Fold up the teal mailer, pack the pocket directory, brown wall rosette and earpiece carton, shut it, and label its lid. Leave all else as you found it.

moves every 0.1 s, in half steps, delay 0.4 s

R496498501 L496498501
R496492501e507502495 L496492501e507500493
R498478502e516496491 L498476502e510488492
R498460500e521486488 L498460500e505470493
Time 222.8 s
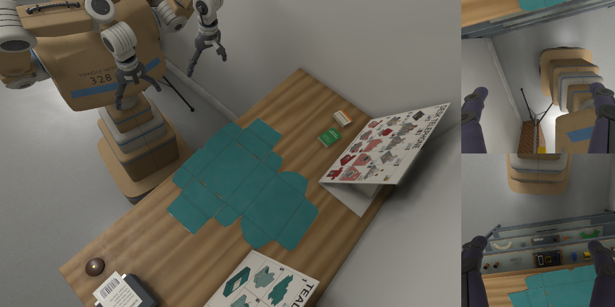C562 R435682395500600500581500559126t500426646i500574647e379609382 L492673427500600500419500441126t500575646i500426647e493606483

R496450501e520476491 L496450501e497456495
R496448501e512468500 L496446501e493452495
R496452501e505462505 L496448501e495454495
R496464499e504464501 L498462500e503462496
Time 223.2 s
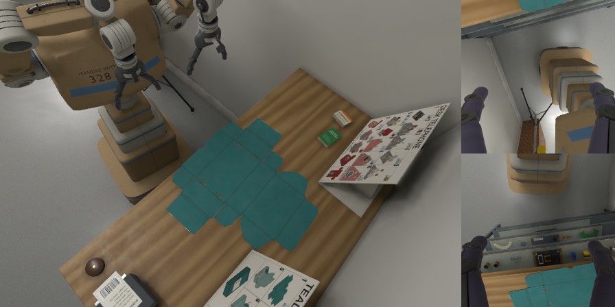C562 R435678395500600500581500559126t500426646i500574647e381608380 L492668427500600500419500441126t500575646i500426647e494603482

R498478500e505476497 L498478500e507474497
L498494500
hold
R496498501
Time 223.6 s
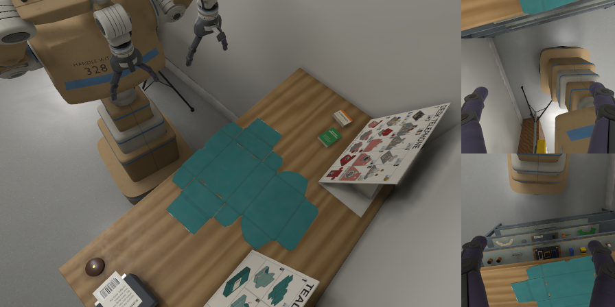C562 R435668395500600500581500559126t500426646i500574647e382600380 L492658427500600500419500441126t500575646i500426647e493593482

hold
hold
B503501503
B510502510
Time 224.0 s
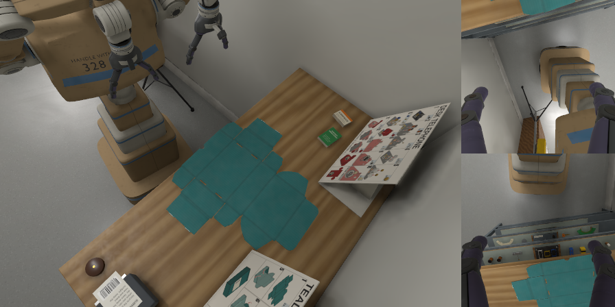C562 R435667395500600500581500559126t500426646i500574647e383599380 L492658427500600500419500441126t500575646i500426647e494592482

B520504519
B529505527
B536507533
B540508538
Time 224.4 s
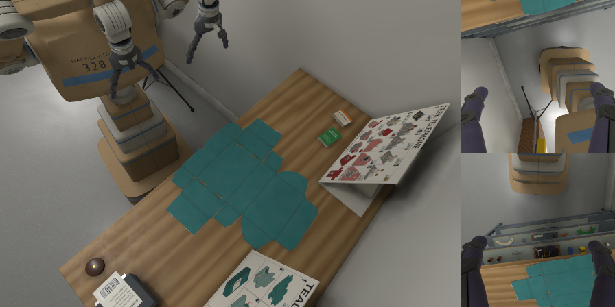C562 R437667394500600500580500560126t500426646i500574647e385599379 L493658428500600500420500440126t500575646i500426647e495592482

B543510541
B543510541
B540509538
B535507533
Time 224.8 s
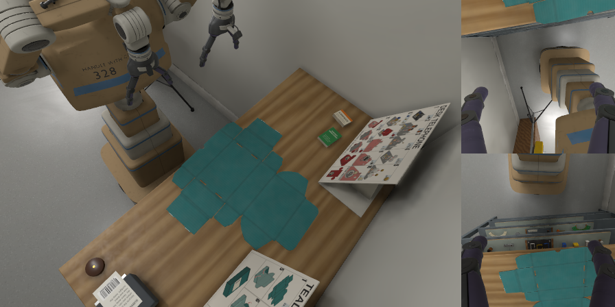C562 R453668388500600500575500567126t500426646i500574647e402599369 L506658427500600500425500433126t500575646i500426647e502592481

B529505527
B520504518
B510502509
hold
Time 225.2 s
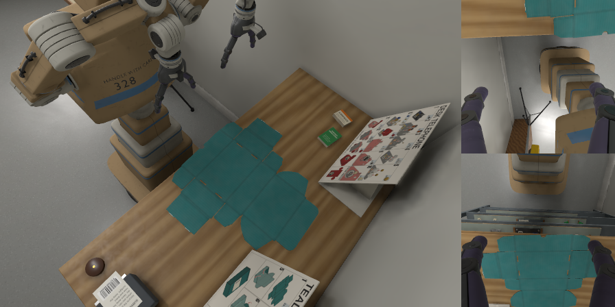C562 R473667385499600500567500575126t500426646i500574647e424599359 L521658429500600500433500425126t500575646i500426647e511592483

R494498501
hold
hold
hold
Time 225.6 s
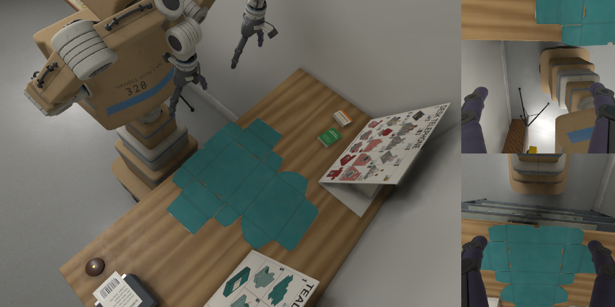C562 R479667384500600500564500577126t500426646i500574647e431599356 L526658429500600500436500423126t500575646i500426647e514592483

hold
hold
hold
hold
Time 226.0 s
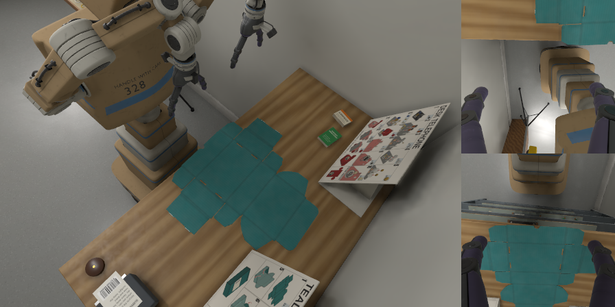C562 R479667384500600500564500577126t500426646i500574647e431599357 L526658429500600500436500423126t500575646i500426647e514592483

hold
R505510474499500494500t500508500i500492500e492500476 L507512483495474503500t500492500i500508500e509506498
R512522447498500487500t500512500i500488500e480498452 L518526467489446506500t500488500i500512500e525518494
R516528434499500486500t500511500i500489500e480504441 L524532456487434506500t500489500i500511500
R516528436499500486500t500509499i500490499 L522532455485434505500t500491500i500511500
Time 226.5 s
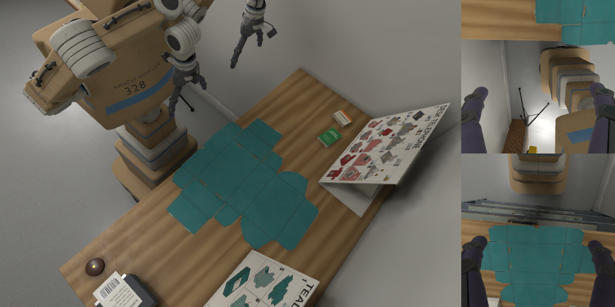C562 R479667384500600500564500577126t500426646i500574647e431599357 L526658429500600500436500423126t500575646i500426647e514592483

R515528440499500484500t500506500i500489500 L522530459485436505500t500493500i500511500
R515528438497500483500t500505500i500489500 L521532461484434507500i500511500
R516528436497500483500t500506500i500488500 L522532459486434508500t500495500i500511500
R516526436497500485500t500507500i500489500 L522532457487434506500t500494500i500511500
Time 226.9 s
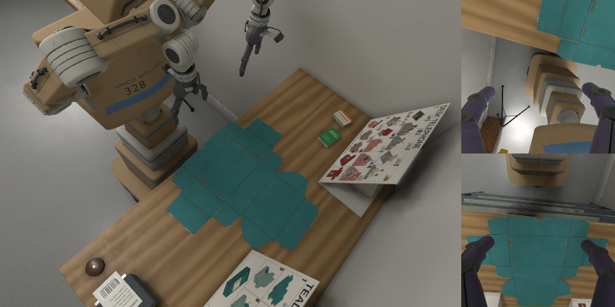C562 R482672373508600499564496577108t500437646i500562647e428600346 L530664422497600493468492406108t500563646i500438647e520597482

R515526438497500485500t500508500i500489500 L520530459487434506500t500493500i500511500
R515528438497500483500t500508500i500488500 L520530459485434505500t500492500i500511500
R516528436497500483500t500508500i500488500 L522532457485434505500t500492500i500512500e519524483
R516528436499500486500t500508500i500488500 L522532457484434507500t500492500i500512500e516522479
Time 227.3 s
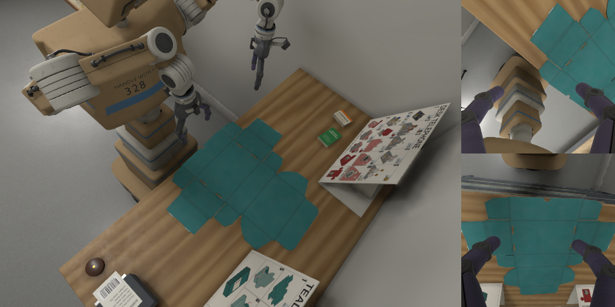C562 R487679360519598498563490577087t500445646i500549647e425604334 L535671413498598482515482403088t500555646i500451647e528604480

R516528436497500485500t500508500i500488500 L522532457484434511500t500492500i500512500e520528477
R515528438497500483500t500508500i500488500 L522532459483438515500t500492500i500513500e527538476
R515526438497500483500t500511500i500494500 L521532461482440519500t500489500i500506500
R515528438499500486500t500512500i500494500 L521530461482442523500t500488500i500506500
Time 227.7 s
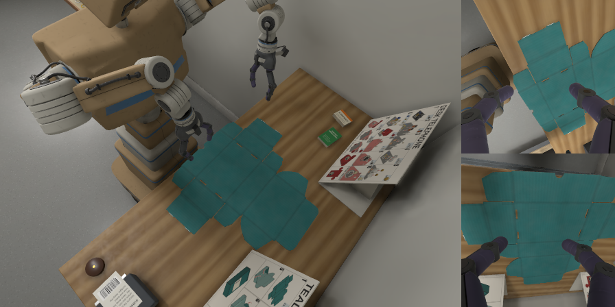C562 R491685347529596496562484577064t500455646i500535647e422610324 L541678404505596473559475423066t500546646i500464647e532609477

R517528438499500486500t500512500 L524530460481442525500t500488500
R517528438497500483500t500503499i500494498 L524532458479440527500t500497499i500503499
R517526438497500483500t500511496i500481493e481532472 L522532459479440527500t500492498i500514496
R515528438497500483500t500503499i500496499 L521532461479442525500t500495500i500501500
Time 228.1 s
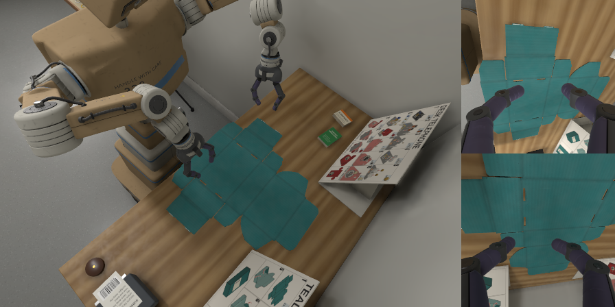C562 R495691333540592495560479578042t500466646i500524647e418617316 L546686395508593464589478460043t500535647i500476647e537617474

R516528436497500483500t500512498i500487496 L524532460479442525500t500492498i500509497
R516528436497500483500t500500502i500510503 L522532457479440527500t500498501i500494502
R517526438497500485500i500509503 L522532459479442527500
R517526442499500486500 L522534459479440525500i500494502e509540475
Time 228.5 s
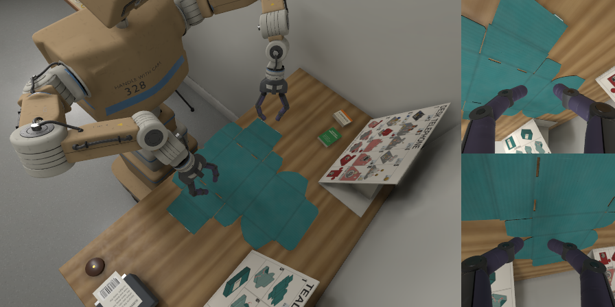C562 R499697322548588494557474578026t500474645i500517645e415622311 L551692387507589456600491498030t500527646i500480646e540624472

R508516465 L522532459479442525500e506536477
R501504486499502496500 L519530461479444525500
L512516478487466514500
L503504494495488505500
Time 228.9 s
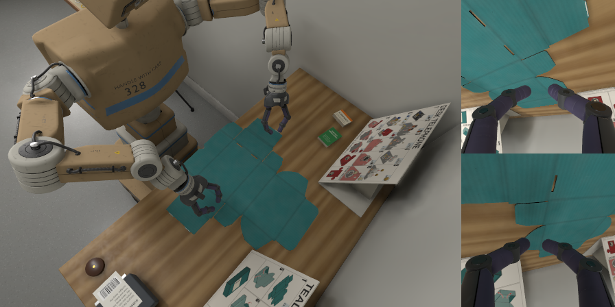C562 R504704306558581492554469579022t500480646i500518646e410632305 L557700377512583446589515544024t500521646i500481647e544635468

hold
hold
hold
hold
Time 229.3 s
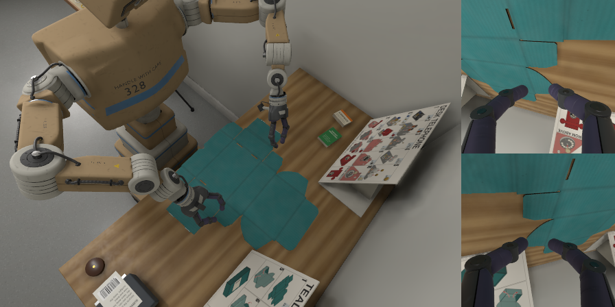C562 R505706303560579492553468578025t500479646i500520647e410633304 L561705370519580442568532566026t500522646i500479647e544640465

R497496504 L497496504
R497494504 L497494504
hold
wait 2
R501528504 L496526501
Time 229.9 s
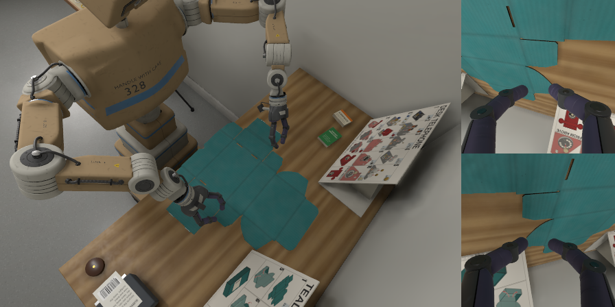C562 R505705303560579492553468578025t500479646i500521647e410633304 L561705370519579442568533566026t500522646i500479647e545640465

R502556509 L494556499
R503570507 L496570497
R503564507 L496566499
R501546506e514524503 L496544501
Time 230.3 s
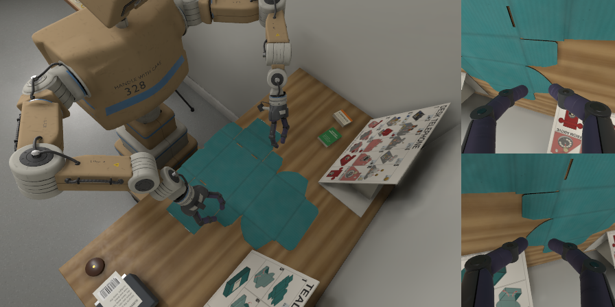C562 R505707303560579492553468578025t500479646i500521647e410634304 L561707370519579442568533566026t500522646i500479647e545641465

R499524506e510514502 L496522501e502512490
R499508504e508512501 L496508501
R498506502e502508500 L496506499
Re502508500 L498506502
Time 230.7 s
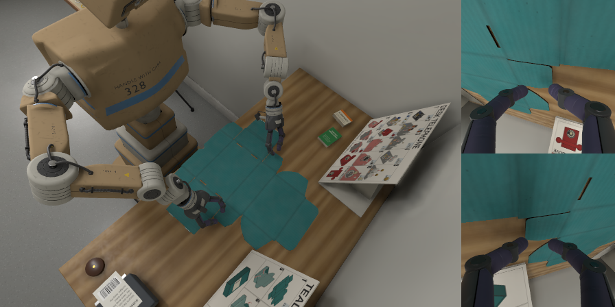C562 R506720305560579492553468578025t500479646i500521647e413641303 L560720370518580442568533566026t500522646i500479647e545647464

R498500502
hold
Rt500498501
L496500499t500502500
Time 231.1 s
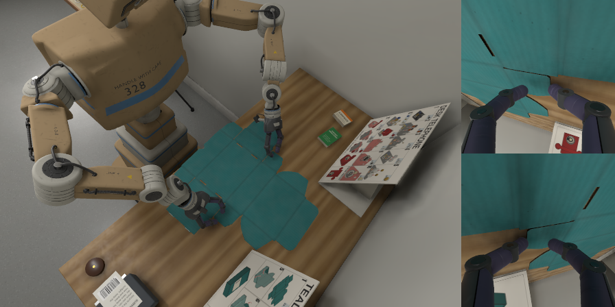C562 R506723305561579491553468578025t500479646i500521647e414643303 L560722369519579442568532566025t500521646i500479647e545649463

R503498507 L491500494
R508498514 L488498490
R511500516t500498501 L486498487t500502501
R508498514 L488498490
R506494511 L489494492
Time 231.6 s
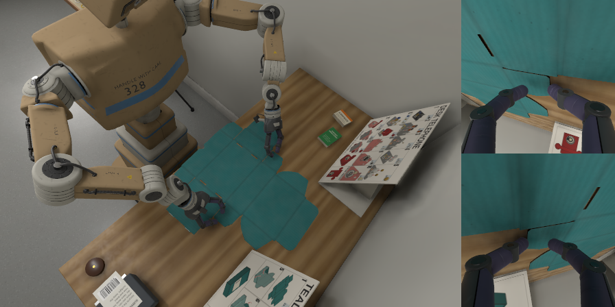C562 R507723305560579491553468578025t500479646i500521647e414643304 L560723369519579442568532566025t500521646i500479647e545649462

R504488509 L493488495500500500500t500498500
R504480509500498502500 L493480495502498498500t500496500
R504470509495500503500t500505499e521472516 L491470492505498495500t500494499
R507464516488504508500t500506498e539462530 L486464489510496490500t500493499
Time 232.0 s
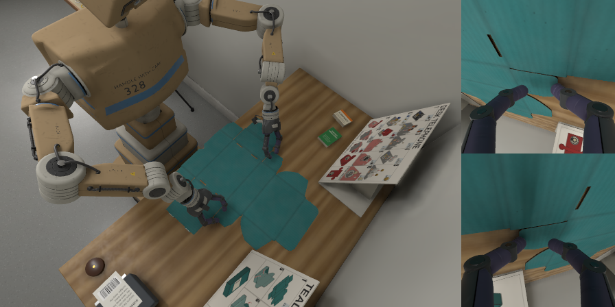C562 R508722307560579491554468578029t500475647i500521647e416643305 L558722367519579442568532566030t500526647i500479647e545649460

R512462521483506513500t500508498e557462543 L482464485517494487500t500492498
R518464524481506517500t500509497e566468553 L480464478519494485500t500491498
R521470528481508517500t500510497 L476468473521494484500t500490497
R523474531483506515500t500510497 L475474471519494485500t500489497
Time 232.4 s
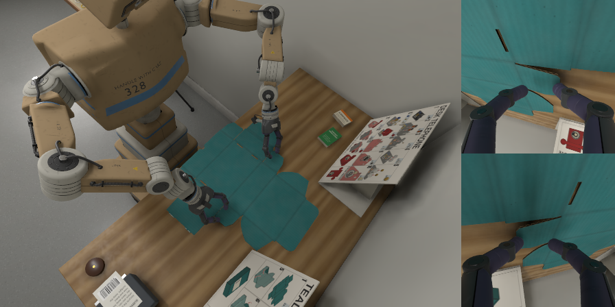C562 R509719308558581488555472579031t500473648i500521647e417640306 L558719366522581445567528568031t500527648i500479647e544647459

R523478533488504510500t500511497 L473478471512494490500t500488497
R521482532502500500500t500511497 L472482473498500502500t500488497
R519484530514494488500t500511497 L474484477486506512500t500489497
R517490530521492484500t500511498 L476490477480508519500t500489497
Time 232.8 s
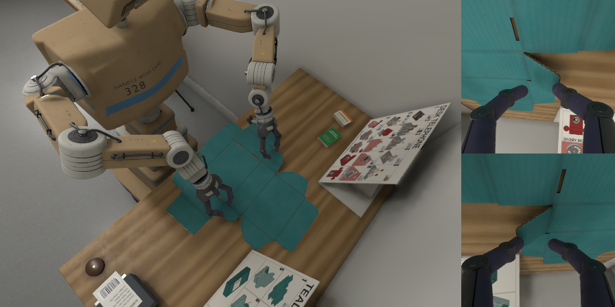C562 R513711311546584472562492578030t500474647i500521647e432631319 L555711362536585460566508575030t500525647i500479647e536637441

R517496530524492482500 L474496477478510520500t500492497
R515502527524492482500 L475502479476508520500
R516496523522492480500t500496502 L479498482476508518500t500505502
R512498523522490480500t500493502 L479498484476508518500t500508503
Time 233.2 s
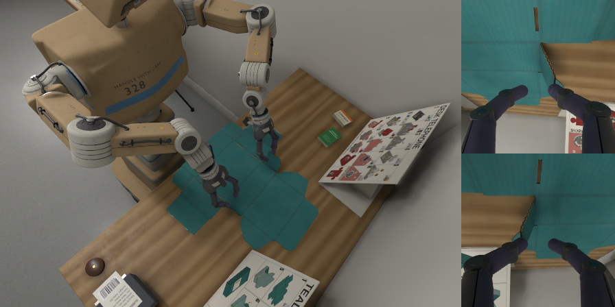C562 R517707317550583477560486579020t500484644i500521647e432630320 L550707357532583455567514573020t500516644i500479647e535637440

R511500520520492481500t500493502 L482500487479508516500e517528528
R502500509515494486500t500495501 L492498497486506512500e512516523
R491494494 L504494509491504506500
R476488477503498496500 L520488526t500501500
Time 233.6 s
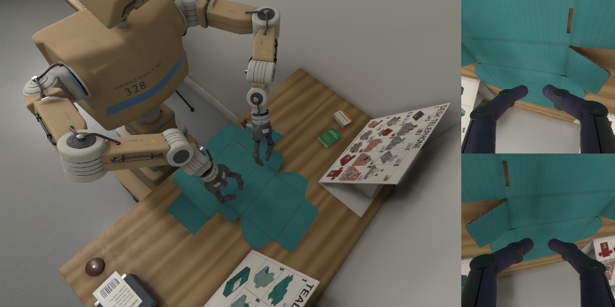C562 R521708322562578494552465578021t500483645i500521647e427636313 L545708352518578440567535565021t500517645i500479647e540642447

R466488463e463496479 L531488542
R460494454e461498479 L536494547
R460506454e461506479 L538508548
R462534450e469524480 L543534544
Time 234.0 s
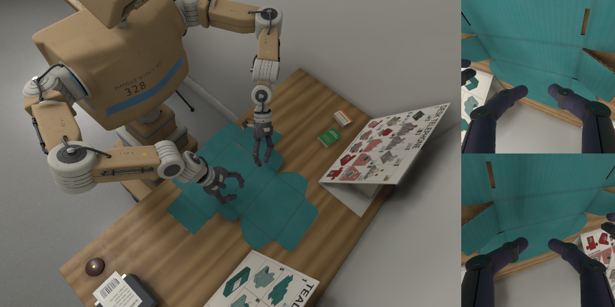C562 R520707321567575500547457577025t500479646i500521647e421638308 L546707353512574434567543561025t500521646i500479647e542644454

R472552454e479536484 L540552536
R483542470e493526493 L526540523
Re498512498 L508514510
R496498501
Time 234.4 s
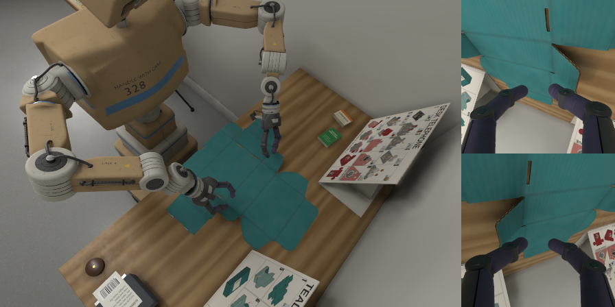C562 R513708313567574501547457577026t500479646i500521647e414638305 L554708362512574434567543560026t500521646i500479647e545645461

hold
hold
hold
R493494495 L505494505
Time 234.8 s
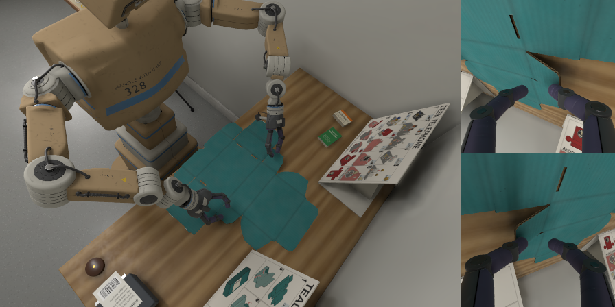C562 R510715307567574501547457577026t500479646i500521647e411643302 L558715365512574434567543560025t500521646i500479647e546649466

R488490488 L512494510
R486492485 L514494515500498500500
R488498490 L510498514
R491500494 L504498509
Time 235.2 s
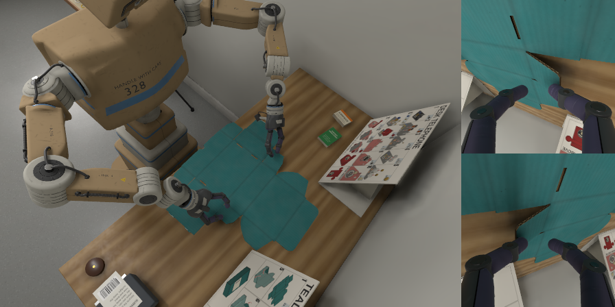C562 R510715307567574501547457577026t500479646i500521647e410643302 L559715366512574434567543560025t500521646i500479647e546649466

hold
hold
hold
R501512504 L496512499
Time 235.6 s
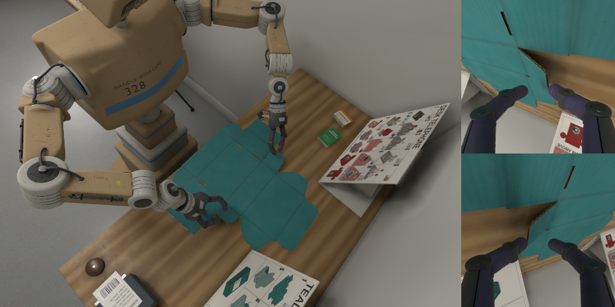C562 R508714304567574501547457577026t500479646i500521647e408642301 L561715368512574434566543561025t500521646i500479647e546649468

R503522507 L493522495
R504510509 L491510492
R506486511 L489486492
R508474514 L489476492
R510474514 L488476490
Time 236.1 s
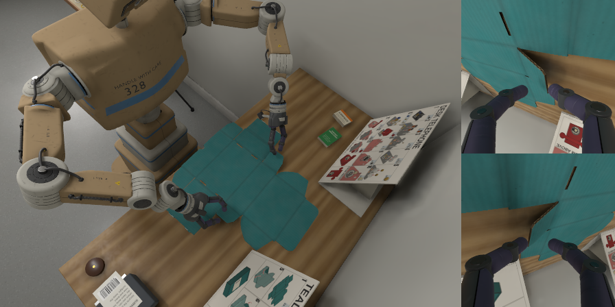C562 R508716305567575501547457577026t500479646i500521647e409644301 L561717368512575434566543561025t500521646i500479647e546651467

R509478516 L486478487
R511480518 L484480485
R516484523 L481484480
R523488531 L474486473
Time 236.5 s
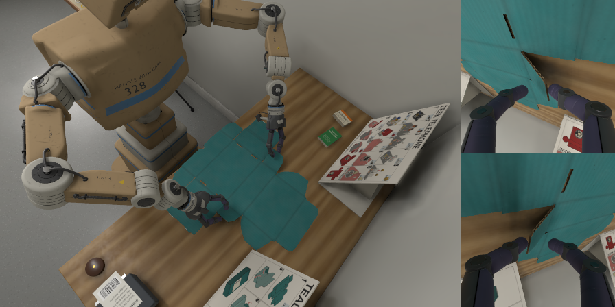C562 R510715307567574501547457577026t500478646i500521647e410643302 L559715365512575434566543561026t500521646i500479647e546649465

R524494533e536498517 L471494470
R524500533e537498519 L471500470
R523506531 L473506471
R521510530 L474512473e490504466
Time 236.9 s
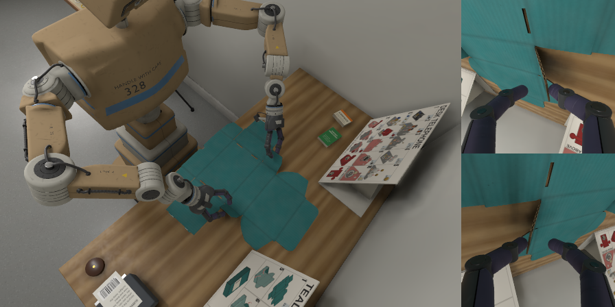C562 R513711311567574501547457577026t500478646i500521647e414641304 L556712361512574434566543561026t500522646i500479647e545648461

R521512528 L474512473
R521514528 L474514475
R519518528 L476516477
R518518526 L478518478t500500501
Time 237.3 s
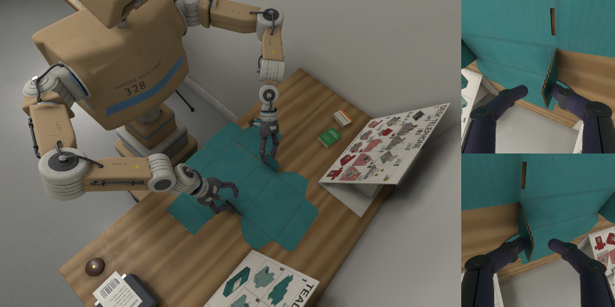C562 R518712316567575501547457577026t500478646i500521647e419641306 L551712356512575435566543561026t500522646i500479647e544648456

R516516523503500496500t500501499 L479516480497502504500
R514512521505498495500 L482514485495502505500
R508512512 L487512492495502503500t500499500
R501512506502500498500 L492510497
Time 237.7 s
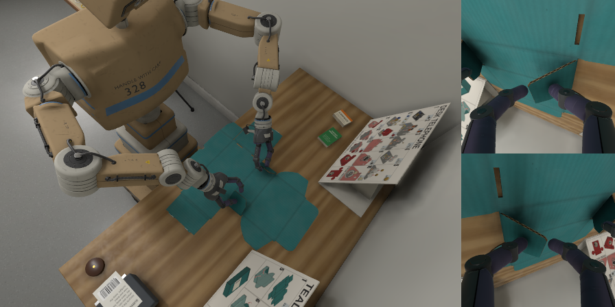C562 R523716322567575501547457577026t500478646i500521647e426644310 L546716349512575435566543561026t500522646i500479647e541650448

L498506502
L498504502
R498500500t500499501 Lt500501500
Lt500502500
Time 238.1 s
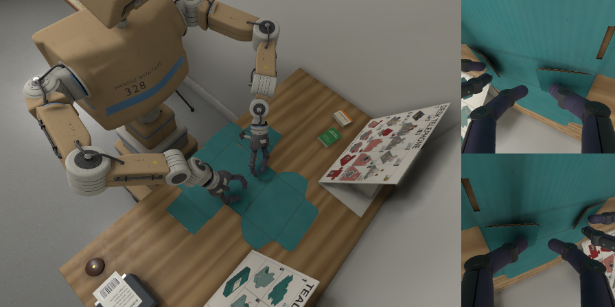C562 R526719326568573503546454576025t500479645i500521647e427647311 L543719346510573433566546559025t500521646i500479647e540653447

R494494501500500502500 L497498504
R480466496499500508500t500498501 L499470518508500499500t500503501
R465438492497500516500t500498501 L499440536518500501500t500503501
R446436494504498525500e489438504 L494436554525502509500
R437454501513496531500e491446506 L490454565529504518500t500500499
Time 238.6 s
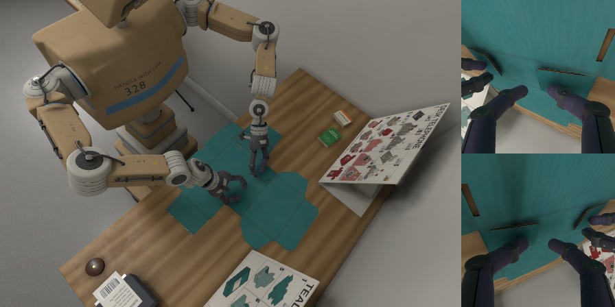C562 R526720326568573503546454576024t500480645i500521647e427648311 L543720346510573432566546559024t500520646i500479647e540654447

R432470504518494534500 L488470567530506524500t500499500
R430478503516494533500 L485478568530506524500t500499500
R421486508513496527500 L478486577525504517500
R408494516509496520500 L469494590519502510500e512484543
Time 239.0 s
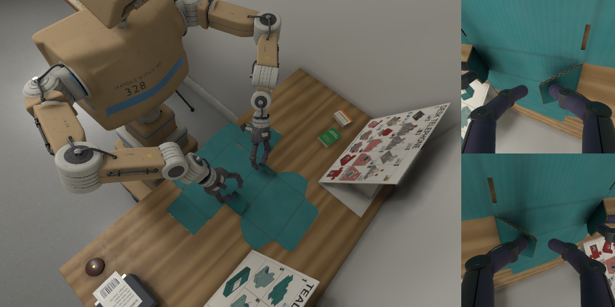C562 R519711324561580503550459576026t500478646i500521647e425639310 L543712353508580440566541563027t500523646i500479647e541645449

R396504522505496515500 L461504601513502506500e517494560
R392512523502498511500 L459512602511502506500e520502571
R396522524502500509500 L458520598509502506500
R406526527502500509500 L457524590
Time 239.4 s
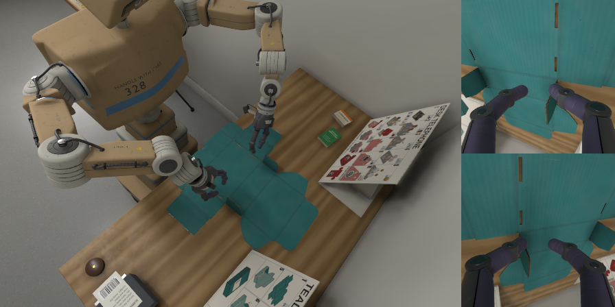C562 R504707325542590514556462574026t500478647i500521647e420632310 L539708367493590457562538569026t500522646i500479647e541639452

R417530532e458510484 L455530577
R433532532 L460532562504500501500
R460520521 L473522538
R484506507500498500500
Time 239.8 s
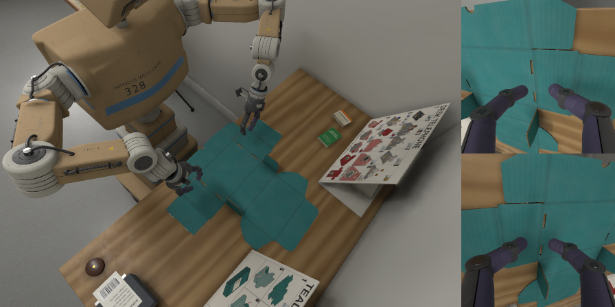C562 R483710330535592517558465574026t500478647i500521647e407632303 L531710387490592463562535571026t500522646i500479647e545639466

hold
hold
R500510502 L498510502
R498522502 L498522502
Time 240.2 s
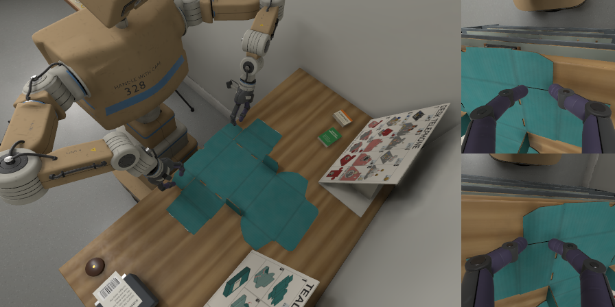C562 R469716335533593517558466574026t500478647i500521647e399634301 L523717400489593465561534571026t500522646i500479647e546643475

R500522502 L498522502
R500516502 L496516499
R499512504 L496512499
R499508504 L496508499
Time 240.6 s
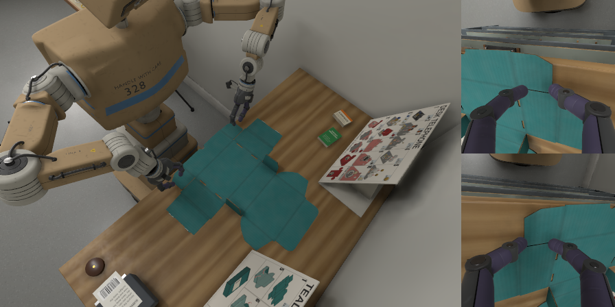C562 R469718335532593518558466574026t500478647i500521647e400636300 L523718400489593466562534571026t500522646i500479647e546644475

R502504509 L492502497
R506500511 L489500492
R510498514 L488500488
R508498514 L490498488
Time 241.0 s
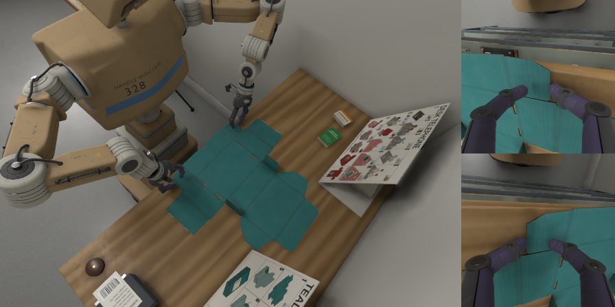C562 R469722336532593518558466574026t500478647i500521647e401638300 L523722400489593466562534571025t500521646i500479647e546646474

R504492509t500501500 L491492492
R503486507t500503499 L493486495t500499500
R505476507498500502500 L493478495500500498500
R504470511495500505500t500505498 L491470492505500495500t500496499
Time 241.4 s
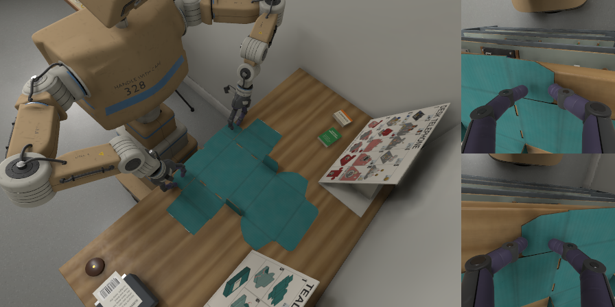C562 R470722337532593517558466574026t500478646i500521647e403637301 L522722399489593466562533571026t500522646i500479647e546646472

R509466516488502510500t500506498 L488466490512500490500t500494499e487460449
R513464519483502515500t500508498 L482464485517498485500t500493499e476444429
R518466524479502516500 L479466480519498483500t500492498e463436414
R519470528479502516500t500509498 L476470475521498484500t500491498e453438410
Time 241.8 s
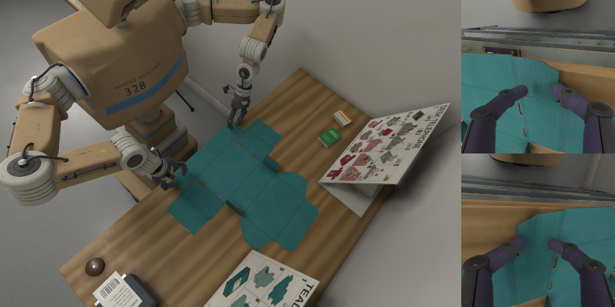C562 R471720338531594516559467574030t500474647i500521647e404636301 L521720397490594467562532572030t500526647i500479647e546644470

R523474531481502515500t500509498 L475474471519498483500t500490497e446440415
R523478531488500512500t500509498 L474478473512498488500t500490497e449452434
R521480530500500500500t500509498 L474480473498500500500t500489497e476474475
R520482526515498486500t500509498 L476482475485502514500t500489497
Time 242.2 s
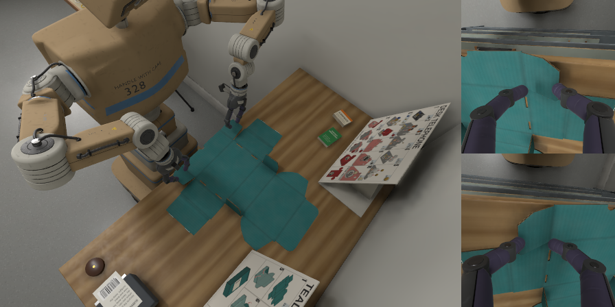C562 R474713341520598503562485577029t500475647i500521647e419624312 L519713395501598480564515576030t500526647i500479647e539630453

R518488526522498480500t500508498 L478486478478502520500
R516494523524498480500 L478494478476502520500
R516496525524498480500t500500501e468524466 L479498480476502520500
R516498523524498480500t500497501 L479498480476502520500t500503502
